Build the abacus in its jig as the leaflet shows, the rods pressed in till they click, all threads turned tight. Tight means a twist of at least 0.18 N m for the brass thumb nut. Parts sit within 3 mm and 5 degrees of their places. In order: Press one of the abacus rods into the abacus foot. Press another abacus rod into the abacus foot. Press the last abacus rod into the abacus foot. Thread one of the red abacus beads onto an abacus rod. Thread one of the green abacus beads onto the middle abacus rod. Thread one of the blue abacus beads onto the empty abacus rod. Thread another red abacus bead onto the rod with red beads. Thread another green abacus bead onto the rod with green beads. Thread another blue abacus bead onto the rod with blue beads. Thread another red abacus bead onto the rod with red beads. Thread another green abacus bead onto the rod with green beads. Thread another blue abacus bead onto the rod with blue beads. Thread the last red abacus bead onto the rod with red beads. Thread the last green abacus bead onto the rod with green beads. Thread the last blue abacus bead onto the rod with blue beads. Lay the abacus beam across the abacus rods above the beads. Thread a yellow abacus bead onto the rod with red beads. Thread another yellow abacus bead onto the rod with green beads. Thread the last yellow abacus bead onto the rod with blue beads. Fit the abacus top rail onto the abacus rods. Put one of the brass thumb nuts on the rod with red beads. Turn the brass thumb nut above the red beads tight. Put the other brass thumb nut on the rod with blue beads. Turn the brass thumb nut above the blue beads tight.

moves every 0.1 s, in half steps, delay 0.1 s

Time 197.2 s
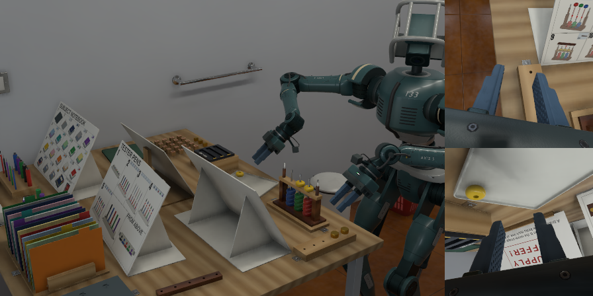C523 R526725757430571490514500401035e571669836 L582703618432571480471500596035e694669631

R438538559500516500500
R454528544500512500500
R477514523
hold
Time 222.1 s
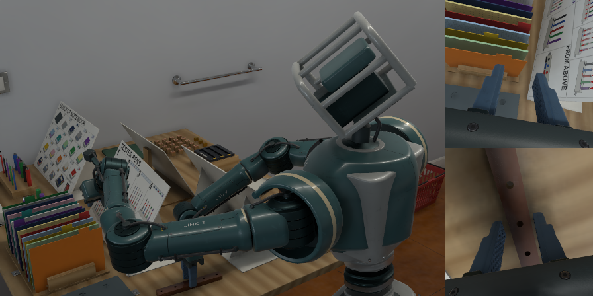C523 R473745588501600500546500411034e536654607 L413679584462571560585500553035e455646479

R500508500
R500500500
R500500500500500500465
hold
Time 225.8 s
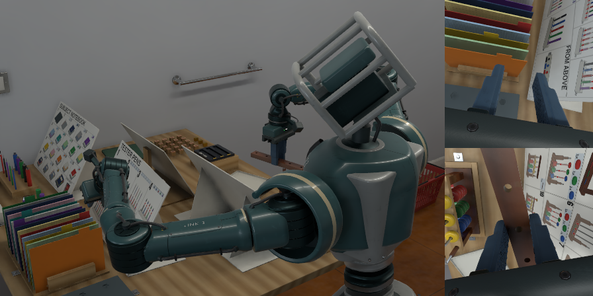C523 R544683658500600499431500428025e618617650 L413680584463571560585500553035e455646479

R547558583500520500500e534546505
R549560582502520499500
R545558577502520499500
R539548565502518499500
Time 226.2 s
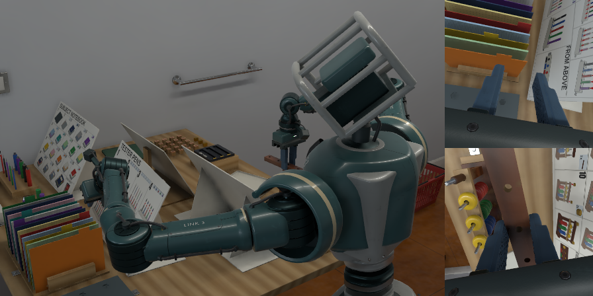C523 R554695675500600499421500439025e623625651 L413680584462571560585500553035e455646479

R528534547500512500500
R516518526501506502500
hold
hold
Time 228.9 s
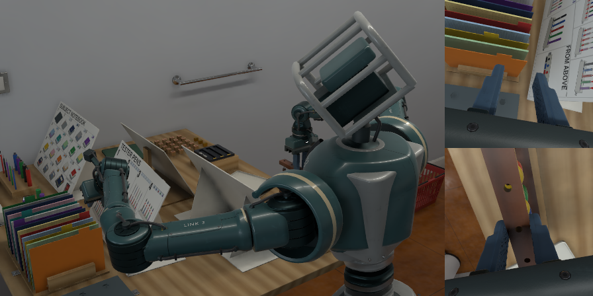C523 R565706693501600499417500444025e624631651 L413680584462571560585500553035e455646479

R500518500
R500524500
R500522500500500500515
R500512500
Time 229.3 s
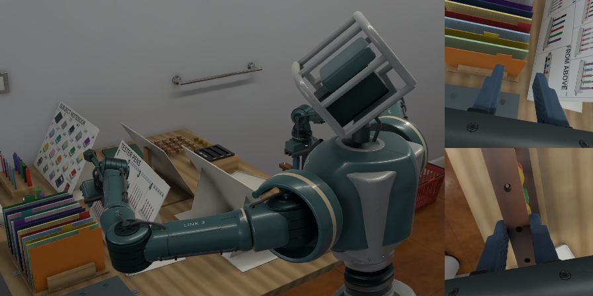C523 R565710693501600499417500444025e623631652 L413680584462571560585500553035e455646479

hold
hold
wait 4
R502502499
hold
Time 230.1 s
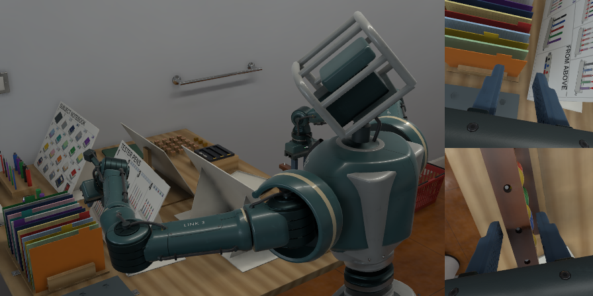C523 R565711693501600499417500444040e623632652 L413680584462571560585500553035e455646479

hold
R501500502
hold
R500496500
R499478498
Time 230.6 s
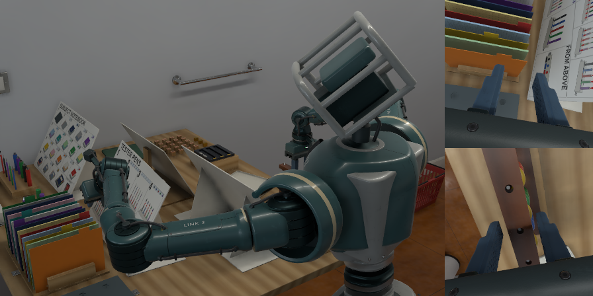C523 R566711693501600499417500444040e623632652 L413680584462571560585500553035e455646479

R504460494500498500500
R518452474500488500500
R537456450500478500497
R554470433500472500500
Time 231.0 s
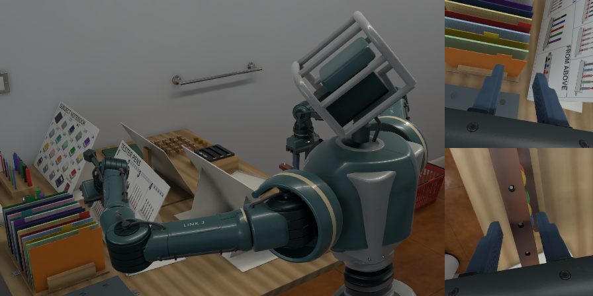C523 R568703689501600499420500440040e631631649 L413680584463571560585500553035e455646479

R562486424500468500500
R563508422500464500500
R560528425500464500500
R559546429498466501500
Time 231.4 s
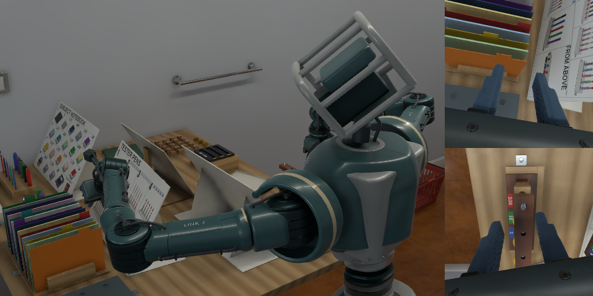C523 R578701676501600500434501425037e645635643 L413680584463571560585500553035e455646479

R553558436497466499500
R547568442500466500500
R540578447500466500500
R537580450498468501500
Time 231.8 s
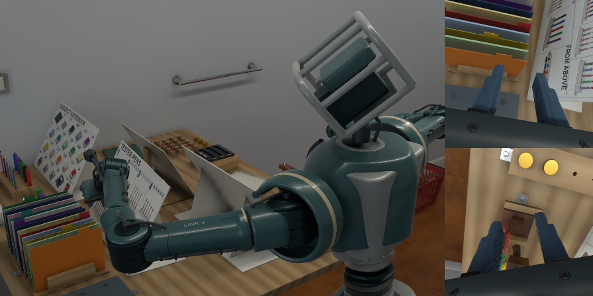C523 R591715661500600501457501410037e659641633 L413680584463571560585500553035e455646479

R533578456498470501500
R526564465500476500500
R518548474500482500500e504492501
R510526486500488500500e499492503
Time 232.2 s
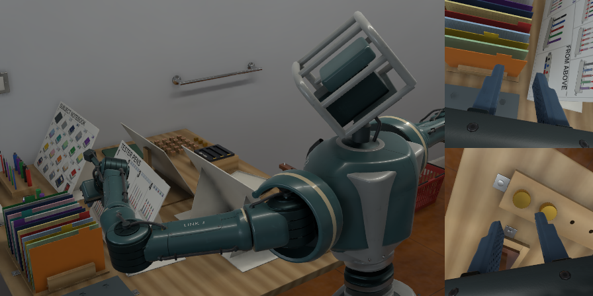C523 R597729652501600500476500403037e661641631 L413680584462571560585500553035e455646479

hold
hold
hold
R503522501500502500497
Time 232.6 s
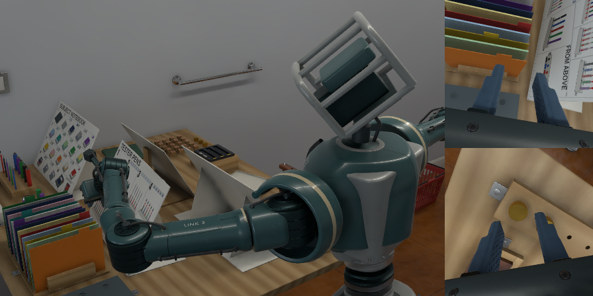C523 R598731651501600500480500402037e660641631 L413680584462571560585500553035e455646479

R503542501
R503550501
R500544500499500503500
R500526500
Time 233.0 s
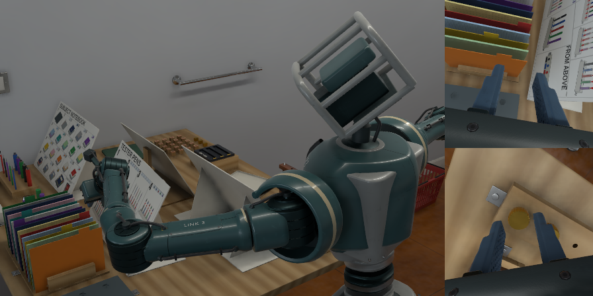C523 R598738651501600500479500402034e657640634 L413680584462571560585500553035e455646479

hold
R500500500
R500500500500500500466
hold
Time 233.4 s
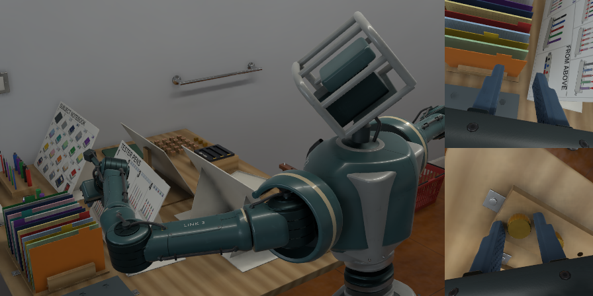C523 R598742651500600500479500402033e656641636 L413680584462571560585500553035e455646479

hold
hold
hold
hold
R500474500
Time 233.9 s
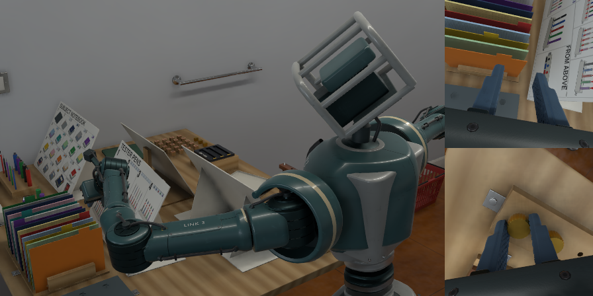C523 R598742651500600500479500402025e656641636 L413680584462571560585500553035e455646479

R499448503502498499500
R496428512502488499500
R493420522500476500500
R489418529498466501500
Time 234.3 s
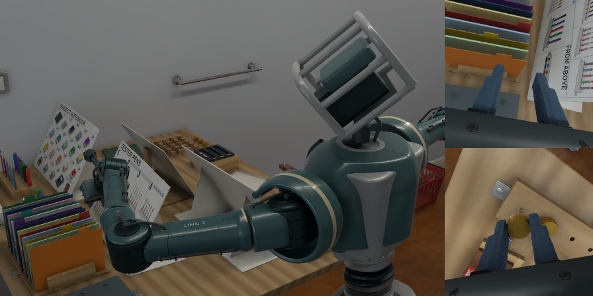C523 R598730653500600501485500401025e660640632 L413680584462571560585500553035e455646479

R487422535499462498500
R483426540499458498500
R478432544500458500500
R472440546500460500500
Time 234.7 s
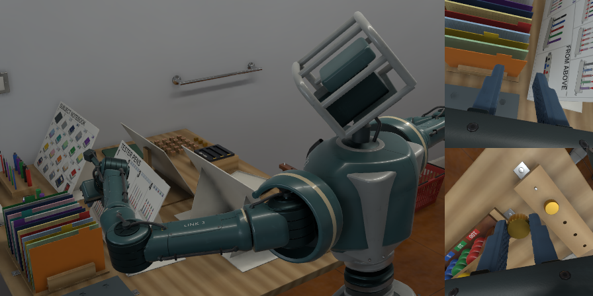C523 R595714660500600500512500401025e661640631 L413680584462571560585500553035e455646479

R465448551500460500500
R459458556500460500500
R455468552500462500500
R459478545500468500500
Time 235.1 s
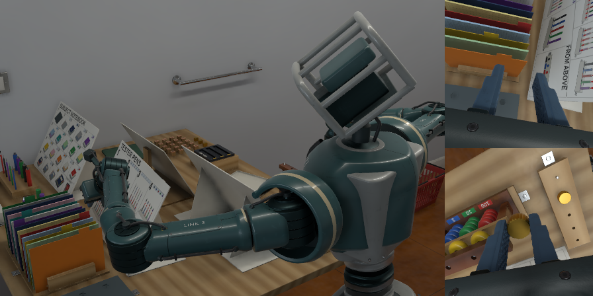C523 R587704671500600499540499408025e655639636 L413680584462571560585500553035e455646479

R468486535500476500500
R482494519503488501500
hold
R500498500500500500500
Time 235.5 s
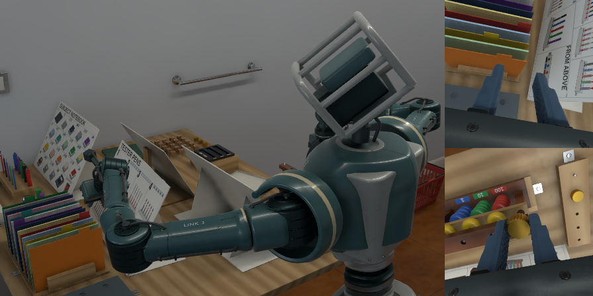C523 R581702677500600500553500415025e647637642 L413680584462571560585500553035e455646479

hold
R500500500500500500500
R497502499
R489504493
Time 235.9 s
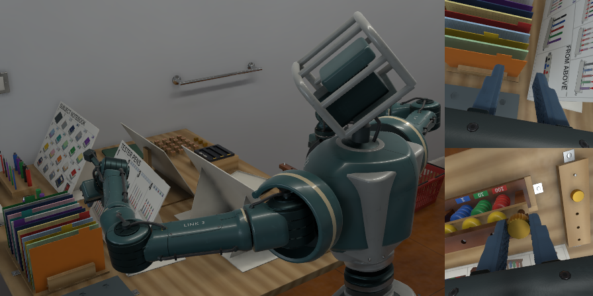C523 R581702677500600500553500415025e647637642 L413680584462571560585500553035e455646479

R478508487
R480514486
R488516491
R494518496
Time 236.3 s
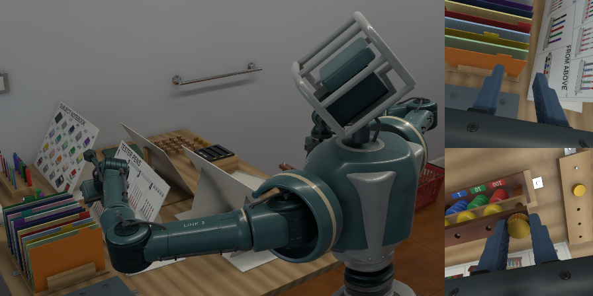C523 R578704675500600500553500415025e645638643 L413680584462571560585500553035e455646479

R497516499
R498518501
hold
hold
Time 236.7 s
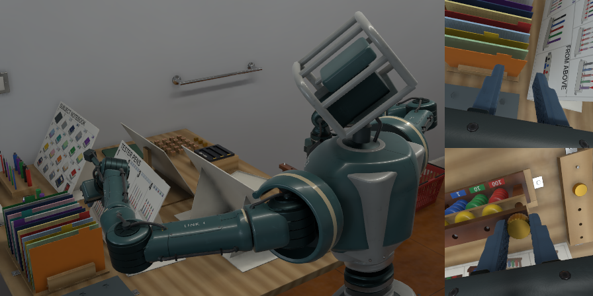C523 R578705675500600501553500415025e645637643 L413679584462570560585500553035e455646479

hold
R497506499
R497500497
R497506499
R500510500
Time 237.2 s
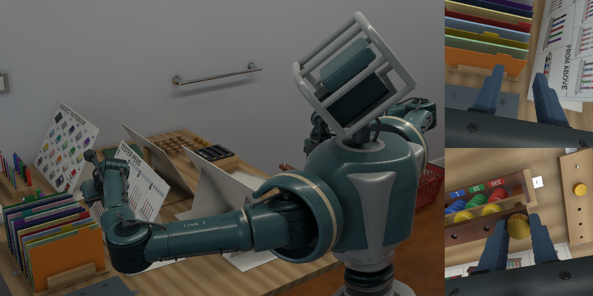C523 R577705674500600500553500415025e645638643 L413680584462571560585500553035e455646479

R500510500
hold
hold
R500502500500542500500
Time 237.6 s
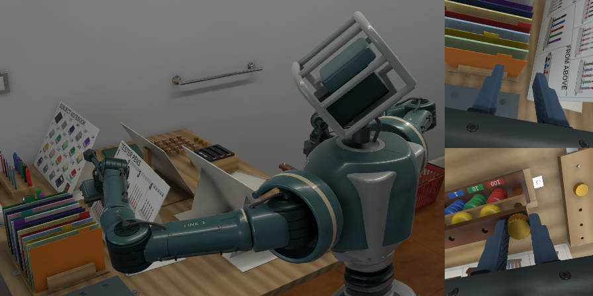C523 R577706674500600500553500415025e644638644 L413679584462571560585500553035e455646479

R500502500500586500500
R500502500500606500500
R500502500500608500500
R500502500500610500500
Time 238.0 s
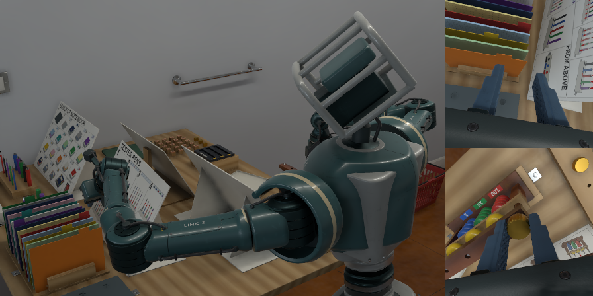C523 R577706674500600500508500400025e645638643 L413680584462571560585500553035e455646479

R500502500500604500500
R500502500500580500500
R500502500500554500500
R500502500500540500500
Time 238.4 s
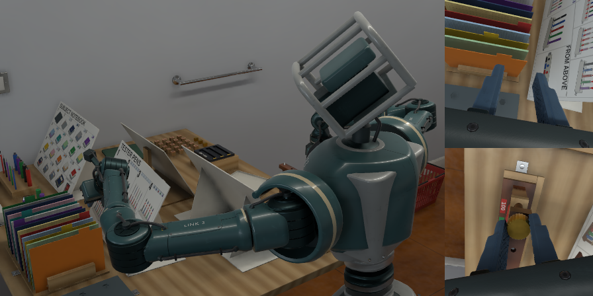C523 R577706674500600500442500418025e645638643 L413680584462571560585500553035e455646479

R500502500500536500500
R500502500500536500500
R500502500499540498500
R500502500499562498500
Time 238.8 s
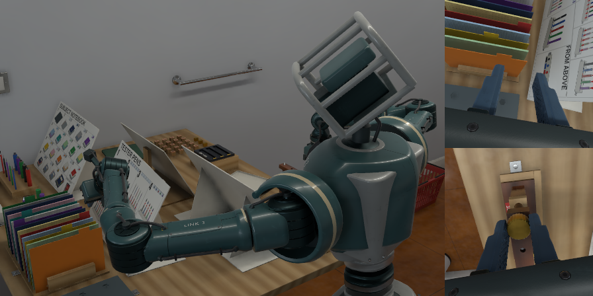C523 R577706674499600500420500440025e645638643 L413680584462571560585500553035e455646479

R500502500500590500500
R500502500500604500500
R500502500499608498500
R500502500499608498500e496494501 Le498500501
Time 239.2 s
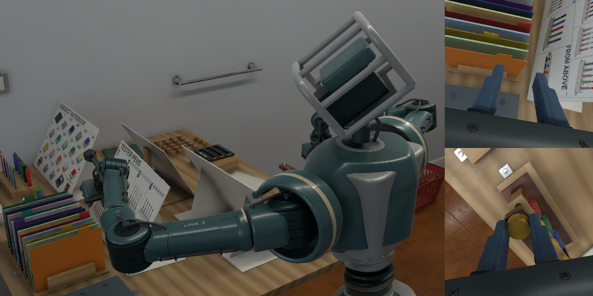C523 R577706674499600500401499490025e645639643 L413680584462571560585500553035e455646479

R500502500499608498500
R500502500499606498500
R500502500499608498500
R500502500499608498500
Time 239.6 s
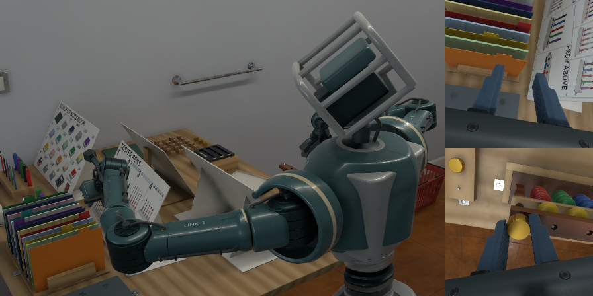C523 R577706674499600500421500562025e645638643 L413680584462571560585500553035e455646479

R500502500499600498510
R498500501499564498506
R498500501500526500500
hold
